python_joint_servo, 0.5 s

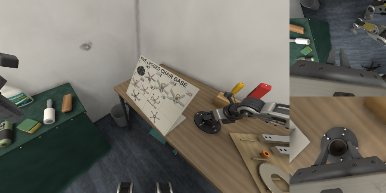R joints 65 80 -95 110 -119 45 35, 416 -376 55, 38 5 -92, 13 -99 0, 59. L joints 105 94 -81 131 -74 108 -23, 269 360 300, 0 -1 -100, -89 -46 0, 14. Torso joints 436. Base. Head 0 46. Camera 121 -1 530, 69 0 -72, 0 -100 0
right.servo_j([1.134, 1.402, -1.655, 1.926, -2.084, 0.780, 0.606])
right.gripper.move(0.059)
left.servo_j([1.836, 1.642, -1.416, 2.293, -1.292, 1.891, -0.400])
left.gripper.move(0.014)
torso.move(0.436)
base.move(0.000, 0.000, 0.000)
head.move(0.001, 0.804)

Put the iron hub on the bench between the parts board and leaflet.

right.servo_j([1.134, 1.417, -1.651, 1.946, -2.089, 0.783, 0.612])
right.gripper.move(0.049)
left.servo_j([1.837, 1.645, -1.415, 2.294, -1.292, 1.891, -0.402])
